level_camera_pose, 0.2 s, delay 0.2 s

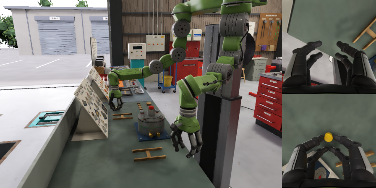R -196 501 1359, 0 100 0, 94 0 -33, 21, tips 19 -19 146, 18 18 147, -18 6 146, -18 -9 147. L 170 419 658, 0 100 0, -65 0 76, 37, tips 19 27 146, 18 -26 147, -18 -26 147, -18 27 146. Base. Camera 519, 0 28 96, 100 1 0
R451625590500600500594500467021t500500500i500500500m500500500r500500500 L543605415500600500435500576037t500500500i500500500m500500500r500500500 B500500500

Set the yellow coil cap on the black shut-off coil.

R451625590500600500594500467003t500504500i500493498m500495499r500507499 L543605415500600501435500576038i500499500
